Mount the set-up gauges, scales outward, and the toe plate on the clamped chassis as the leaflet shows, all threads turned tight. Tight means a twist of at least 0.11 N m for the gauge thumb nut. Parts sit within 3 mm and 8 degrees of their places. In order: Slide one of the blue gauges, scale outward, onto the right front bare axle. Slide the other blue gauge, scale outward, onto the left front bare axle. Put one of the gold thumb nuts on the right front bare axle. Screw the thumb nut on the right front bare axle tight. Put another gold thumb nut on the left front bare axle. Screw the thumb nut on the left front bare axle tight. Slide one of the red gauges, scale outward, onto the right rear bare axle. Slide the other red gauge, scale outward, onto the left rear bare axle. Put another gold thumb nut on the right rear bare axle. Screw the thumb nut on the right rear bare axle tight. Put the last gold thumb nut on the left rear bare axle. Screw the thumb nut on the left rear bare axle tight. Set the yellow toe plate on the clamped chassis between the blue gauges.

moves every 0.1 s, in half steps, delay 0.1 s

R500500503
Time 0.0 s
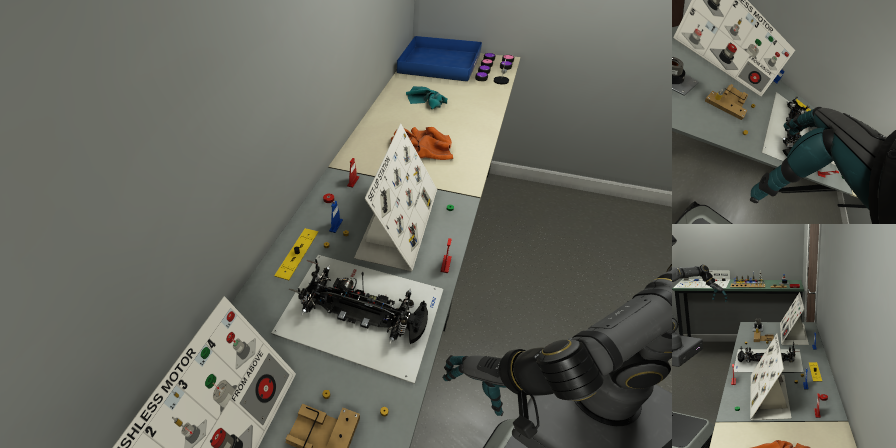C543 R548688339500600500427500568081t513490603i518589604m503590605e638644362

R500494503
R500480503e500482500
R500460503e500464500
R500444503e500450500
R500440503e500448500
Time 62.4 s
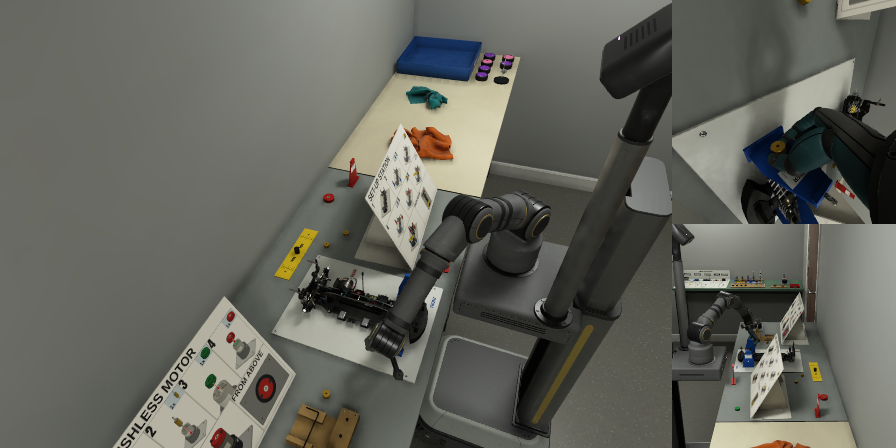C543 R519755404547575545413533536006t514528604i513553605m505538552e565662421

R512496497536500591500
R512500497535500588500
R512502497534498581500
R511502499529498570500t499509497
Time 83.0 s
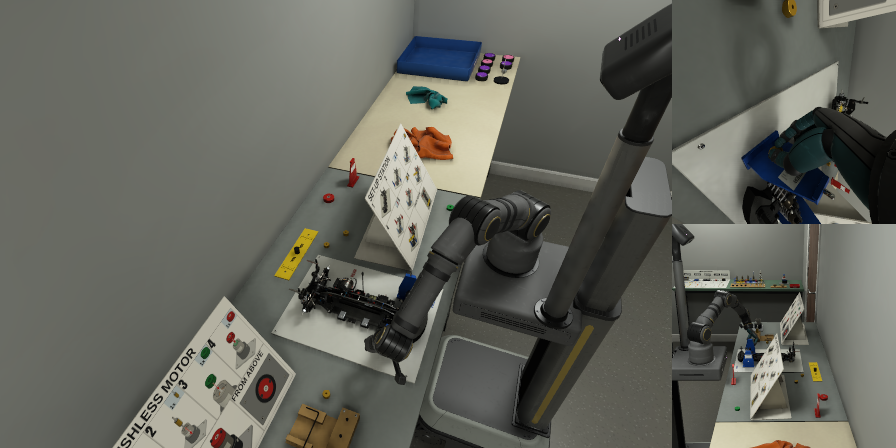C543 R518754402542579545411526538000t516532602i516550604m506536556e567662420

R520504506545500609500
R518506509537500588500
R514508511528500569500m500501499
R509506514518500542500
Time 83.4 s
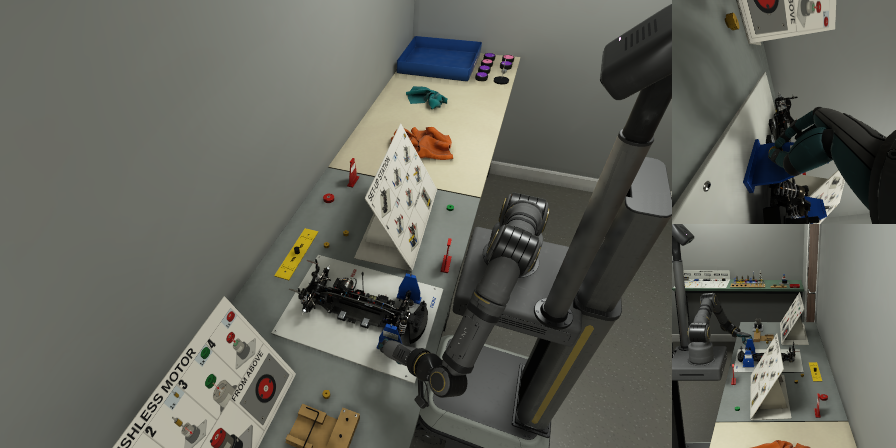C543 R519754402489574567417456535000t516532602i516550604m506536554e582671404

hold
hold
hold
Rt499513495
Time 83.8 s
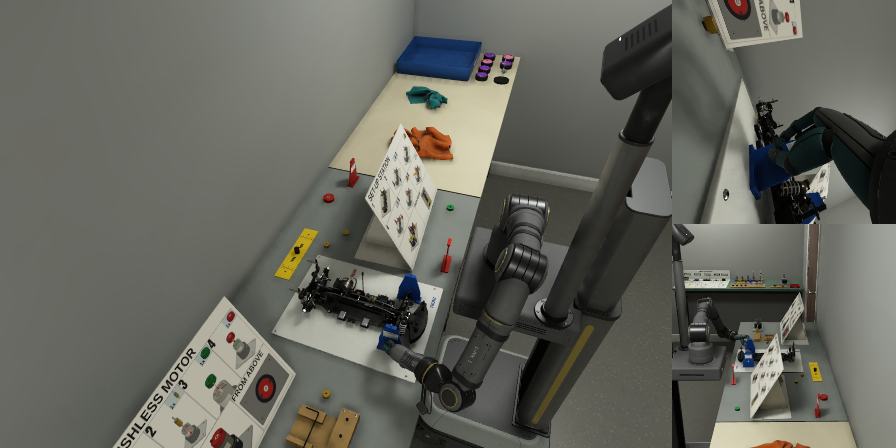C543 R519754402475565572427439530000t516532602i516550604m506537553e585677400

Rt498507498i499490496m500500502
Rt497495501i498501500m500500505
Rt496486502i497510501m499501506
Rt496485502i497512502m500500505
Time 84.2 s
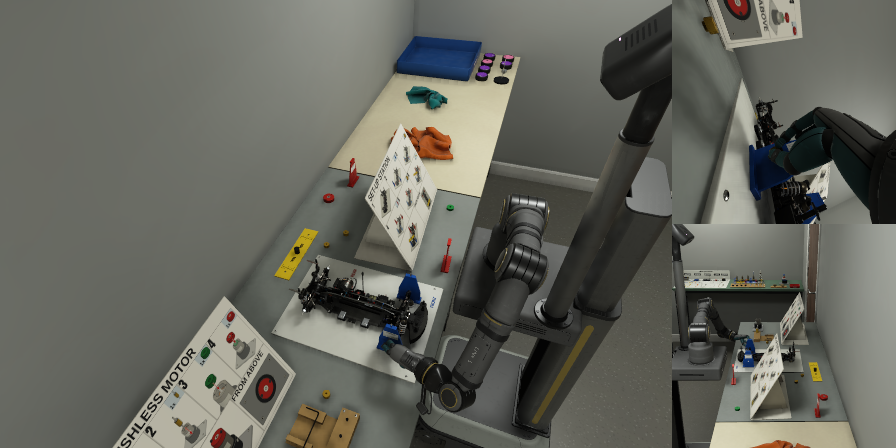C543 R519754402475565572427439530000t516532602i515550604m506537555e585677400

Rt496484502i497514502m500500504
R502500514t499494501i496514502m500499503
Rt500499500i499503500
Ri500498500
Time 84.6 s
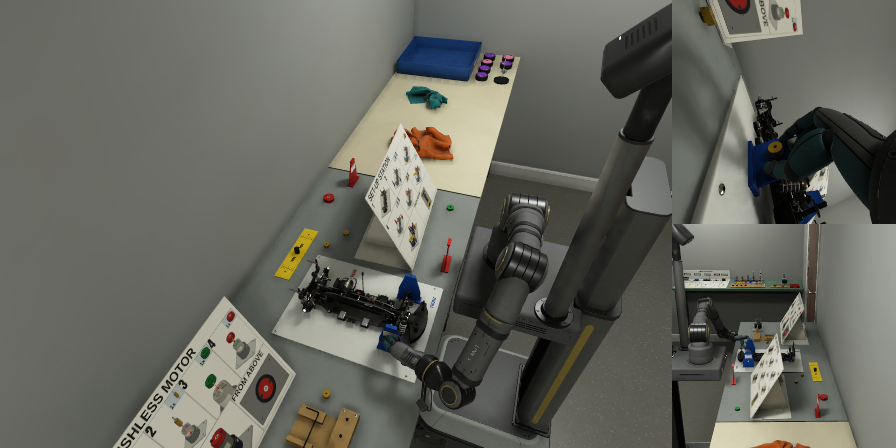C543 R520754404476565572427439531022t512516605i512563606m505537561e585677400

hold
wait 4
R497500504
hold
hold
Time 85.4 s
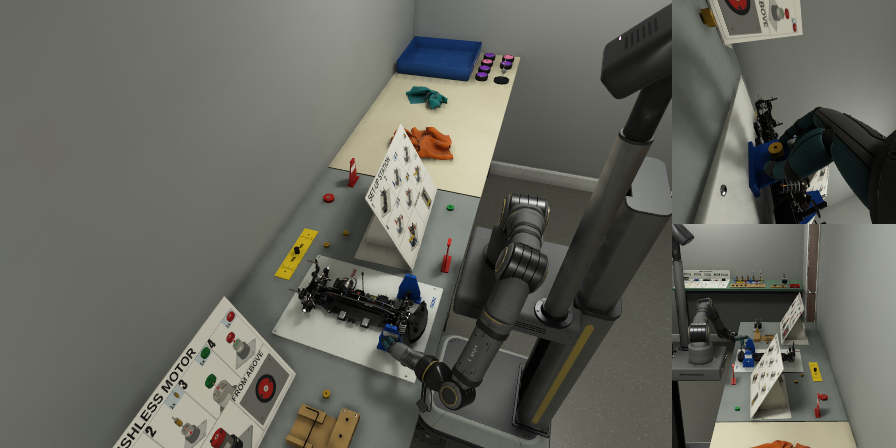C543 R520754404476565572427439531020t513517604i512562606m505537562e585678400

hold
hold
R498496501493500481500t500502500i500496499
R494492501483500459500t500509499i501489498m500500499
R488488503473500433500t500503500i500496500m500500501
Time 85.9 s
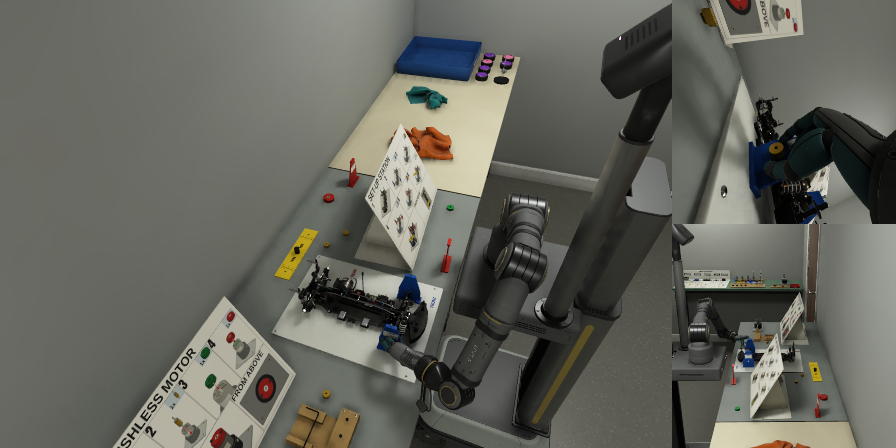C543 R520755404477566572426441531019t513517604i513561605m505537562e584677401

R485490505464500415500t500499500i500502500m500500501
R484492508456500397500i500505501
R482496509450500384500
R481500511446500377500
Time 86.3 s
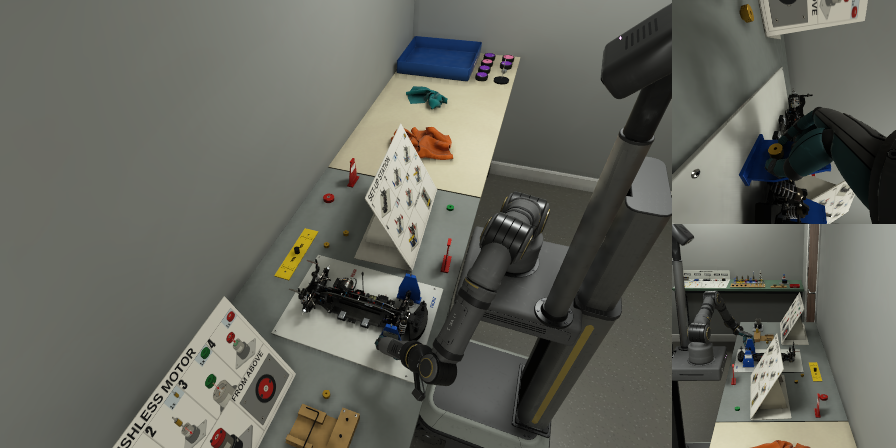C543 R519754404514581557408489539015t513520604i513559605m505536563e575663412

R481504511445500375500t500503500i500497500
R485508511449500383500t500505500i500494500
R491510509454500393500
R496510506462500416500t500504500i500494500
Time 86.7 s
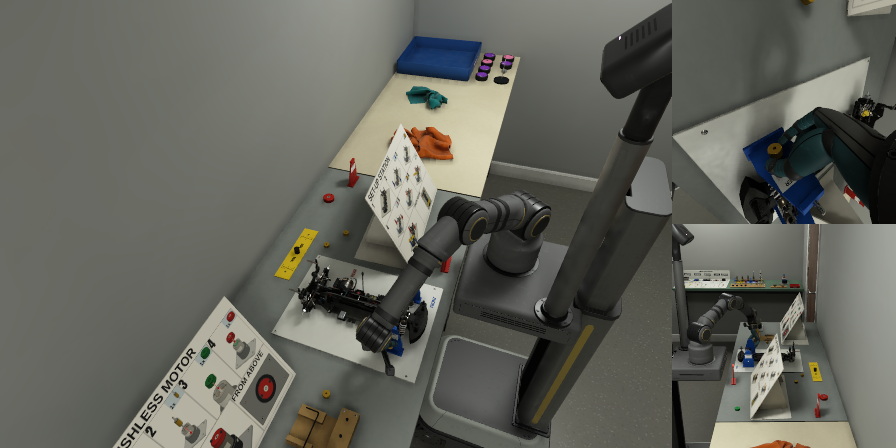C543 R518754404570562534429564530013t513521604i513557606m505536563e557669428

R498508505474502441500t500503500
R502502504491502480500t500503500i500499499
R505498502508500516500t500503499i500493498m500500499
R507490501523500553500t501511496i502485495m500500498
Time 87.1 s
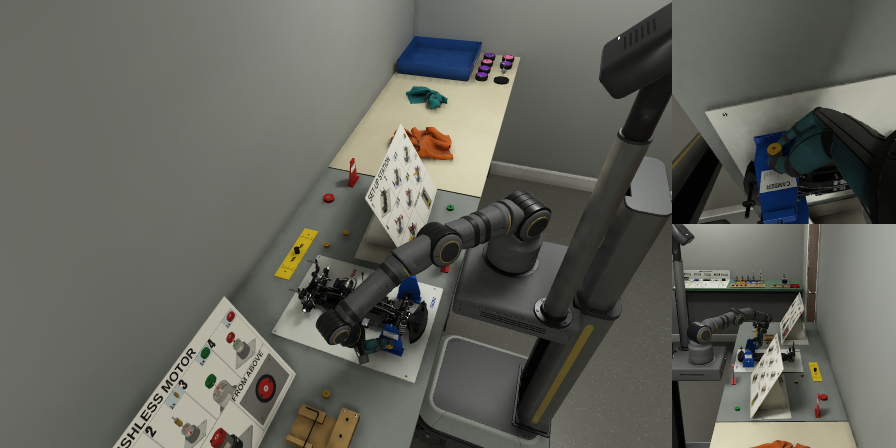C543 R517755404590536525459590517008t513525604i513554606m505537563e549686431

R508488498534500581500t502519493i504478491m500500497e553362477
R511484495542500604500t503520492i504478490m500500497e583366456
R515486490548500616500i504478491m500500497e603400432
R517490490552498624500t503520493m500500497e613444411
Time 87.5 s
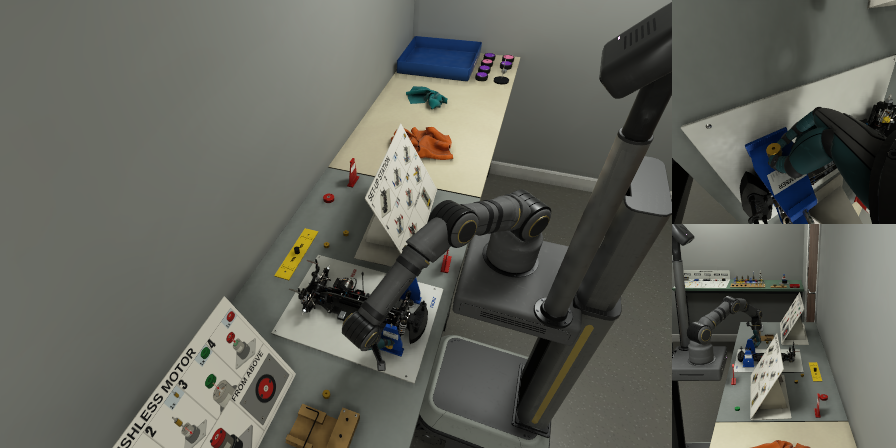C543 R518754405563568536423554533004t512527603i514551605m505537559e562664425

R519496489551498626500
R518502491548498619500t504518493m500500497
R517506494542498608500t505516494i503481492
R514508496536498589500t504513496i502484494m500500498
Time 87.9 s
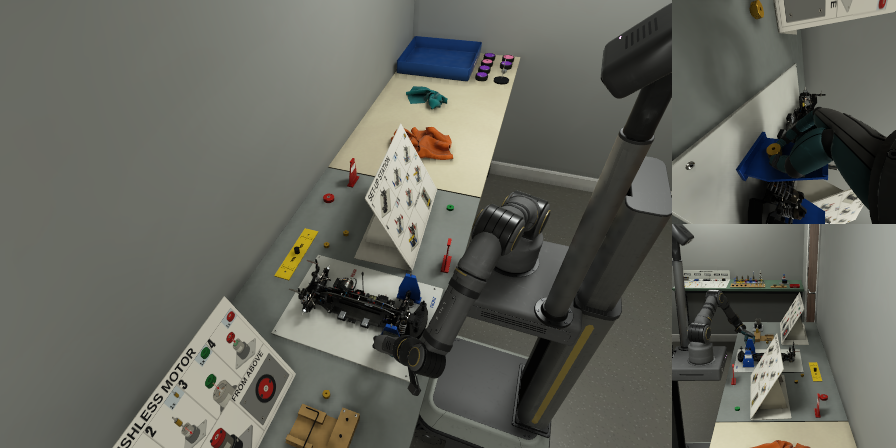C543 R519753404513581558409486539004t511527603i513551605m505537557e575664412

R510508498527496567500t503509498i501489496
R502504499509498524500t501503499i501496499
R496500502491498482500t499500500i501500500m500500501
R489496505474500441500t500498500i501500500
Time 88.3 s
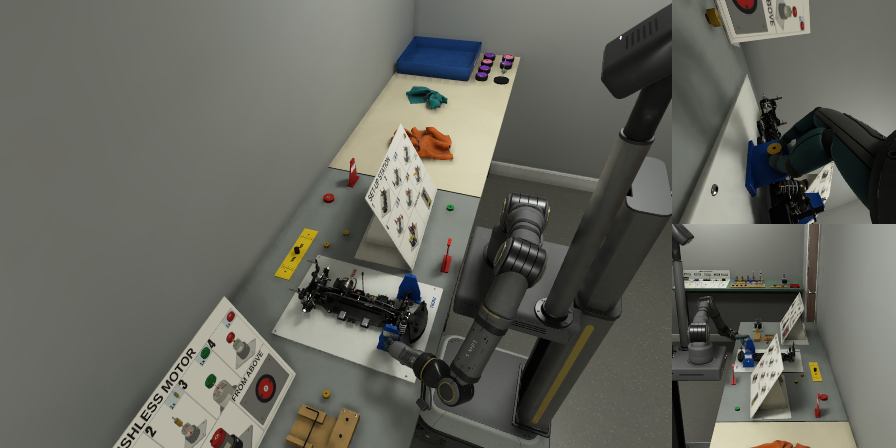C543 R520754403481568570423445532006t511527603i513553606m505537555e583673402

R486494507464500415500t500498500i500500499
R482494509458500396500t500498500i500501500
R480496509452500384500t501495500i500505499m500500501
R480500509447500379500t501494501i500506500m500500502
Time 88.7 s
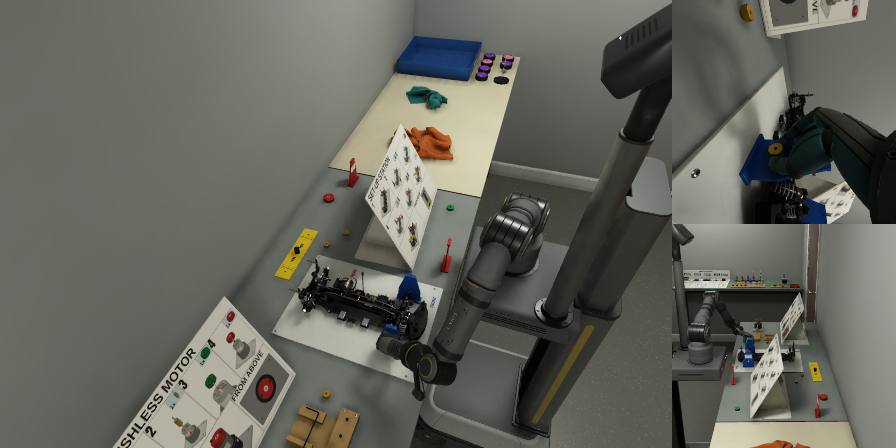C543 R519754404522581554408499539009t511524604i513555606m505537556e571662416

R483504510446500377500t502502501i500496500m500500506
R487508510449500383500i499496500
R491510509452500394500t501506500i500494500
R494510507462500416500t501504499i500496499
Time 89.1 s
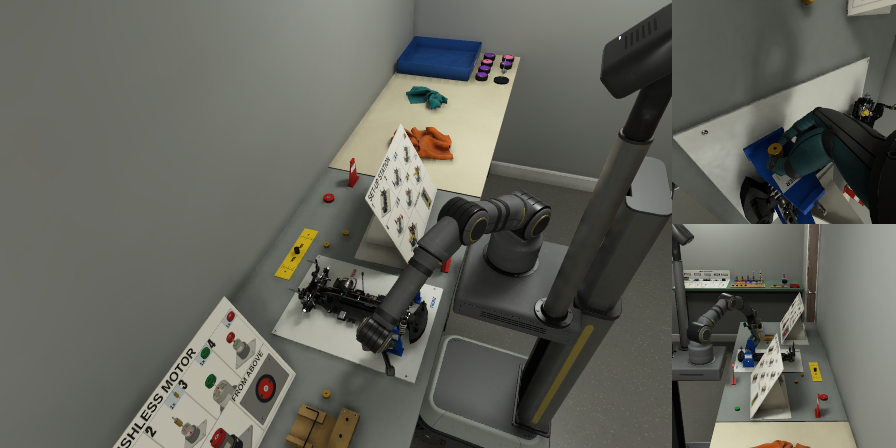C543 R518754404575558532435570528009t512524605i513555606m506537561e553675429

R498508505474500441500t501510497i502488497m500500499
R502502504492500479500t502518494i503481493m500500497
R505496502507500514500t502522492i504478491
R507490501523500553500m500500497
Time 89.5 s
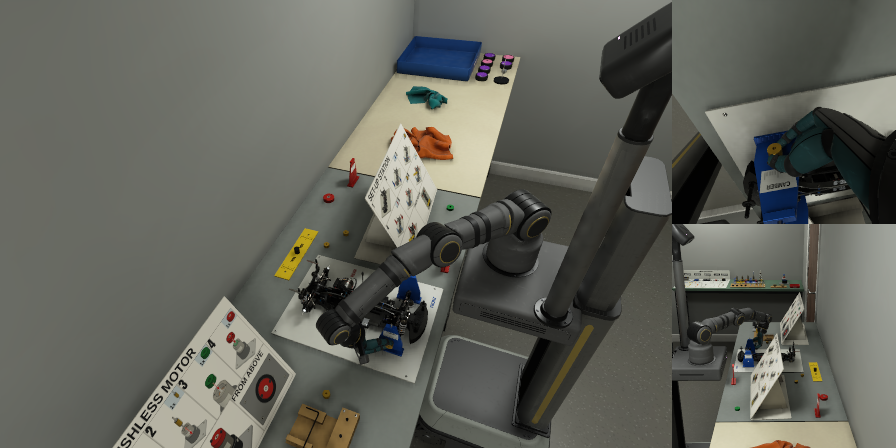C543 R517755404590535525460590516006t513526604i513552605m506537560e549690431

R510488498534500581500m500500497
R514486496543500606500e583364456
R514488493549500618500t502519493i503481492m500500497e603398433
R516492492550500625500t503517494i503483494
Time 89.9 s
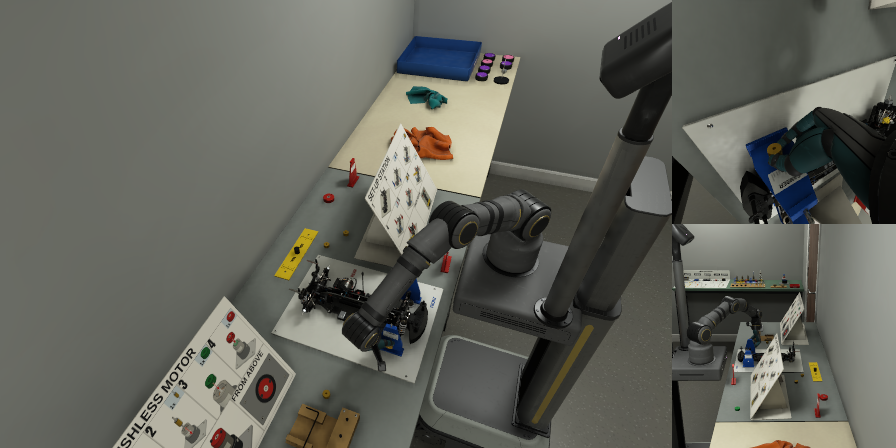C543 R518754404569564534428562531005t512527604i513552605m506537557e557669427

R518496491550498625500t503515495i503485495m500500498
R517500494547498619500t503514495i503486495m500500498
R515504495543496610500t503512496i502487495
R512506497536496591500t502510497i501488496m500501498
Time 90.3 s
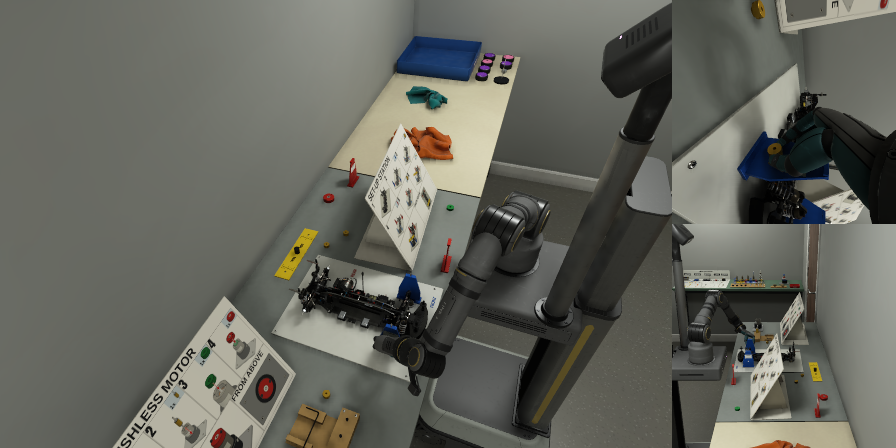C543 R519754404513580558409487539005t512528604i514552606m506537554e576664411

R508506498527498567500t502508498i501491497m500501499
R503502501509498524500t501503499i501497499m500500501
R495498503491498482500t500499500i501500500
R489494505474500441500i501500500
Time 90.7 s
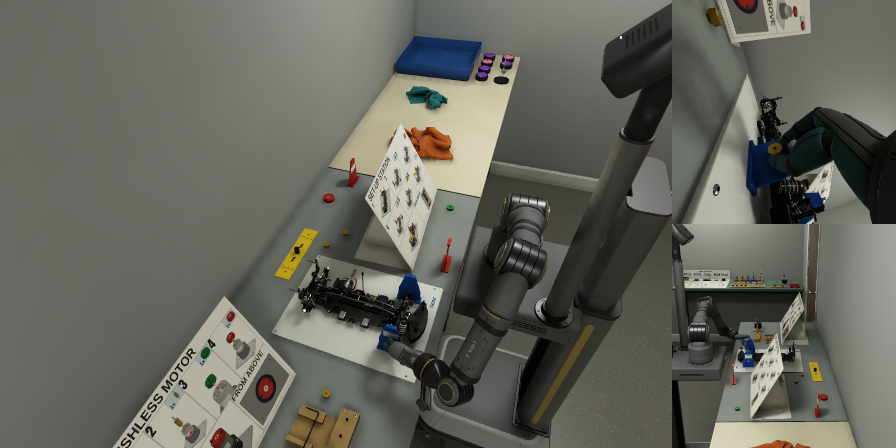C543 R520754403480568571424444532006t512527604i513554606m506538553e584675401

R485492505464500415500t500498500i500501500
R482492509456500397500t500498500i500502500
R480496509450500384500t500494500i500505500m500499501
R481500511447500379500m500499504
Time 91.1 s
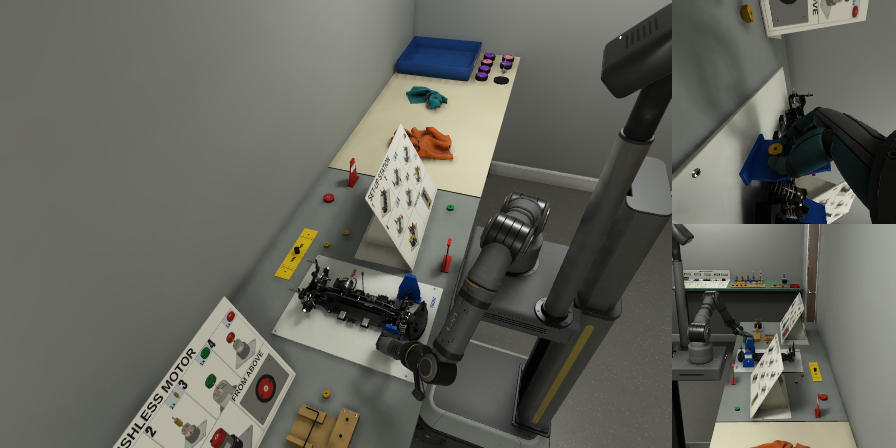C543 R519754404522581554408499539010t512524604i513556606m506537554e571662416

R483504510446500377500t501503501i499496500m499500508
R487508510449500383500t501505500
R491512509454500393500t501506500i500493499
R494512507462500416500t501505499i501494499m500500501
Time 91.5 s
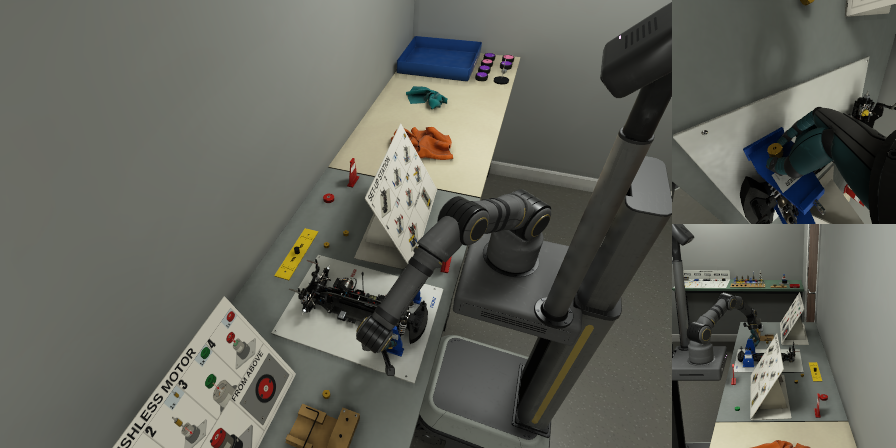C543 R518754404570563534429564530010t512524605i513555606m505536561e557669427

R498508505474500441500t501511497i502488496m500500499
R502502504491500480500t502519493i503481493m500500497
R505496502507500514500t502522491i503478491
R507490501523500553500m500500497
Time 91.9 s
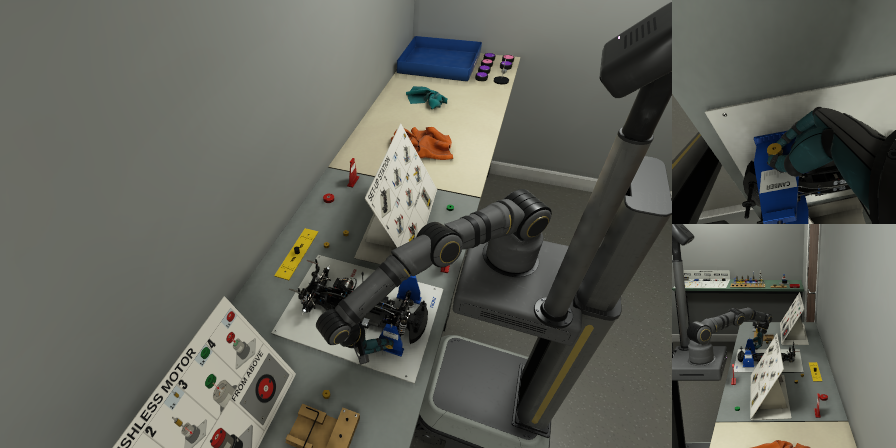C543 R517755404590535525460590516005t513527604i513552605m505537561e549690431

R510488498534500581500m500500497
R514488491542500604500t503520492i497478489e584366454
R516490492548500616500t505519493m500500497e603400433
R517492499552500624500t506516495i496484493e613444416
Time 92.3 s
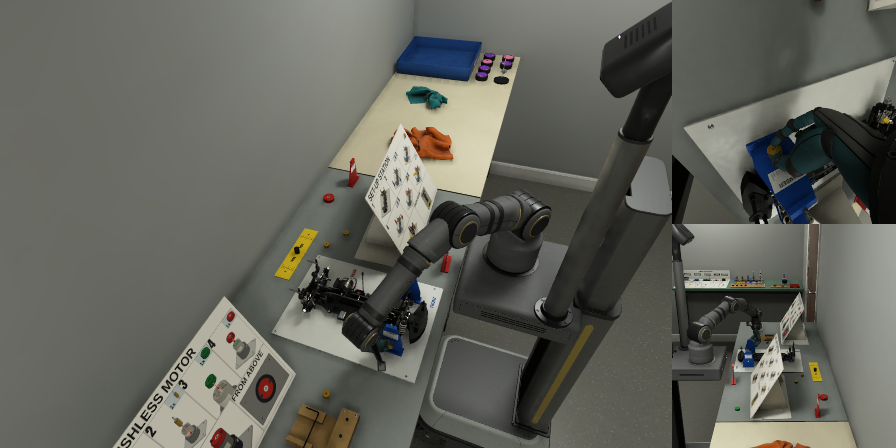C543 R518754404569564534428562531000t509530603i520548605m505537557e557668427

R520494504553500626500t506515496i500485494m500500498e611492403
R521498508550500620500t506513496i502488496m500500498
R521502508545500609500t505510497i501492497
R518506509538500590500t505507498i501495498m500501498
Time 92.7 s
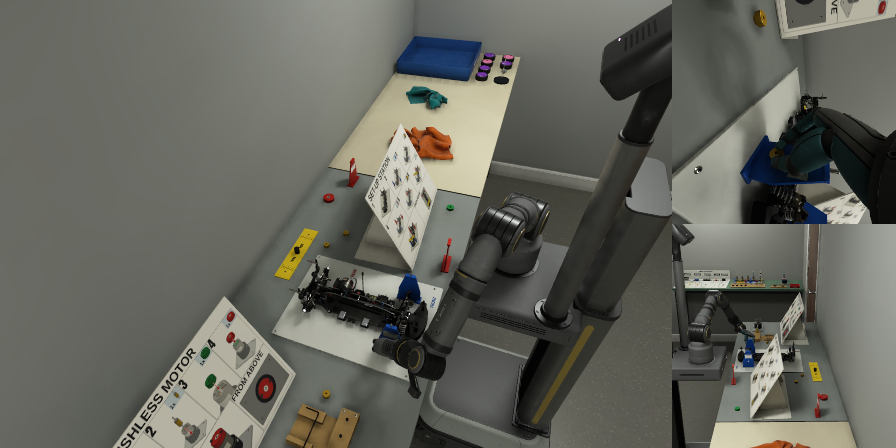C543 R518754402512581557408486538003t508527604i514549605m505537554e576664411

R514506511529502570500t504505499i499497499m500501499
R509504514518502542500t504504499i499498499m500500501
Rt504507498i500494498
Rt504509498i500493498
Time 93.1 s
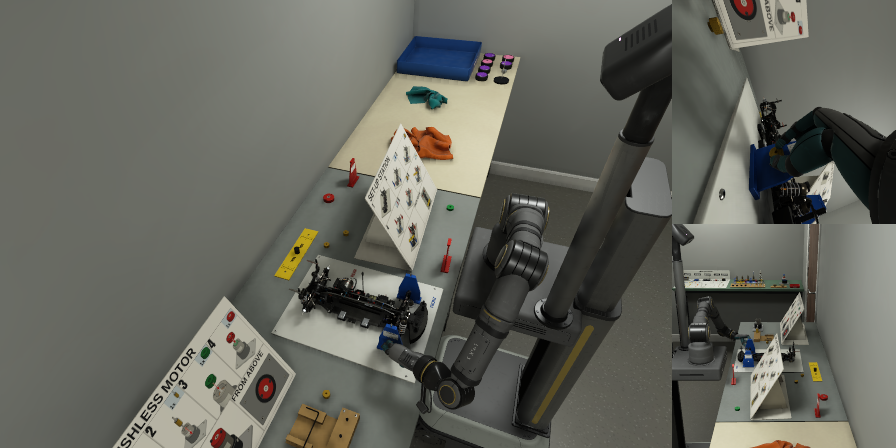C543 R519754402477566571425441531004t510527604i515549605m505538553e585676401

Rt504513496i501489496
Rt504515495i501487495m500501499
hold
R502502514t503509497i499493497m500500501
Rt503498500i499504500m500500505
Rt502490501i498511501m500498507
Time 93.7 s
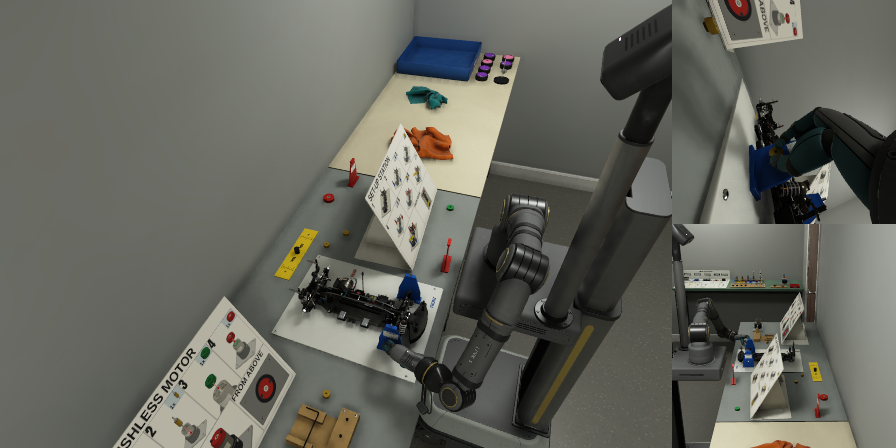C543 R519754402475565572427439530003t510528604i515550605m505538554e585677400

Rt502489501i498512501m500499507
Ri497514501
R501498515501502502500t501496500i497515502
R500500509t500499500i496511501
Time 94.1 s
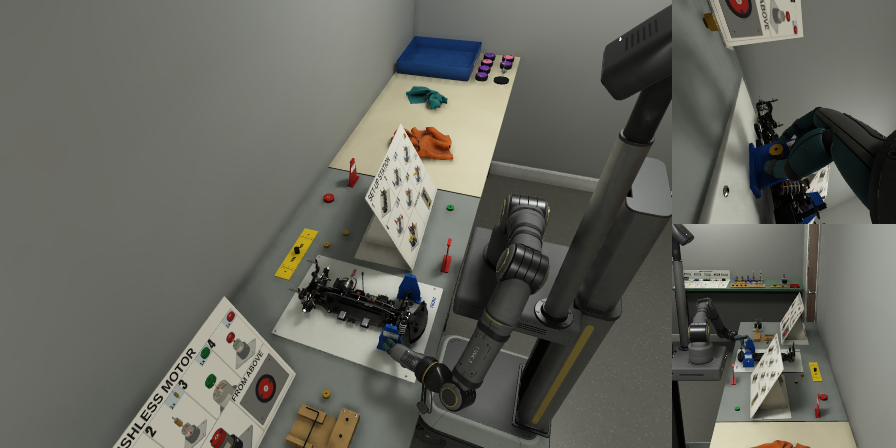C543 R520754403476565572427439530018t512517605i514560605m505536562e585678400

Ri499500500
Ri500496500
hold
R499498503i501497500
